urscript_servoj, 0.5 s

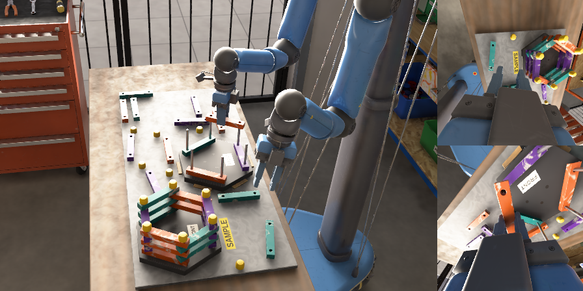R joints -35 11 102 0 -112 -115, 418 18 1022, 0 0 -100, 50 87 0, 21. L joints 35 3 127 0 -114 41, 397 438 1115, 24 16 -96, 95 -25 19, 32. Torso joints 845. Base. Camera 743 1385 2020, -18 -76 -62, -98 19 4
servoj([-0.6059, 0.1858, 1.7733, -0.0043, -1.9607, -2.0135]) # right
rq_move(198) # right
servoj([0.6131, 0.0582, 2.2252, 0.0031, -1.9907, 0.7186]) # left
rq_move(168) # left
set_torso([0.845])
set_base([0.000, 0.000, 0.0000])

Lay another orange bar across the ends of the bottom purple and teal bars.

servoj([-0.6060, 0.1812, 1.7625, -0.0040, -1.9454, -2.0133]) # right
rq_move(255) # right
set_base([0.000, 0.000, 0.0002])
